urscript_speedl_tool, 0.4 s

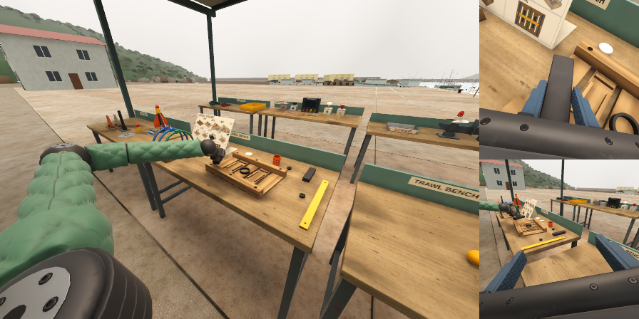R 679 186 55, -32 7 95, 91 -26 33, 110. L -131 437 925, 16 58 80, 98 0 -20, 40. Base. Head 37 26. Camera 541, 0 45 89, 100 0 0

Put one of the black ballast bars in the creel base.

speedl(in_tool([0.000, 0.000, 0.000, 0.00, 0.00, 0.00]), a=5) # right
rq_move(0) # right
speedl(in_tool([0.023, 0.119, 0.036, -0.58, 0.00, 0.39]), a=5) # left
rq_move(253) # left
set_base([0.000, 0.000, 0.000])
set_head([0.00, 0.00])
